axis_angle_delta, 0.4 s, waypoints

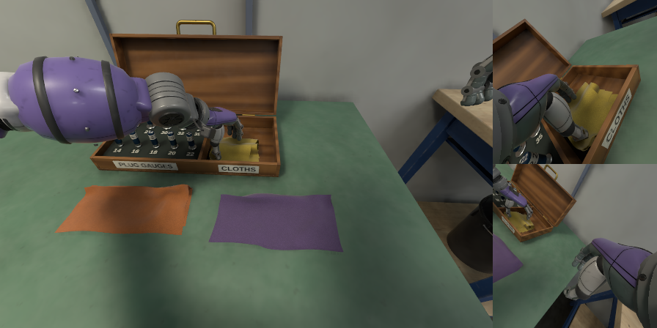R 449 -326 250, 0 1 -100, 95 31 1, 46, tips 15 16 124, 21 78 125, 4 78 125, -12 77 122. L 596 73 42, 10 -7 -99, -84 53 -13, 68, tips 15 -5 125, 21 -88 125, 4 -88 125, -12 -89 122. Base. Head 3 46. Camera 187 4 392, 70 3 -72, 5 -100 0

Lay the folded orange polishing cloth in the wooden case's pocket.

right position: 0.0 0.0 0.0; gripper: 4.7; thumb: 0.0 -0.1 0.0; index: 0.0 0.0 0.0; middle: 0.0 0.0 0.0; ring: -0.1 0.1 0.1
left position: 0.2 0.2 6.8; rotation: 0.23 0.21 -0.95 2.2; gripper: 6.8; thumb: 0.0 0.1 -0.1; index: 0.0 0.2 0.0; middle: 0.0 0.1 0.0; ring: 0.0 0.1 0.0
base: 0.0 0.0 0.0
head: 0.1 0.0
